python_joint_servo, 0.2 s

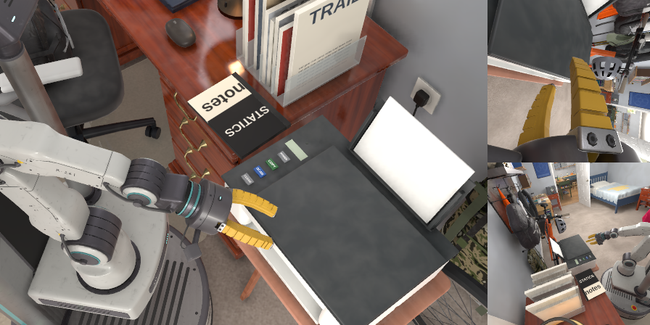R joints -1 -23 133 10 -90, 428 5 123, 87 1 -50, 50 1 87, 51. Torso joints 113. Camera 451 -405 998, -8 53 -84, 99 16 0
arm.servo_j([-0.014, -0.409, 2.329, 0.176, -1.572])
arm.gripper.move(0.051)
torso.move(0.113)

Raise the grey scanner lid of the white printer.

arm.servo_j([-0.015, -0.416, 2.298, 0.215, -1.572])
arm.gripper.move(0.050)
torso.move(0.088)
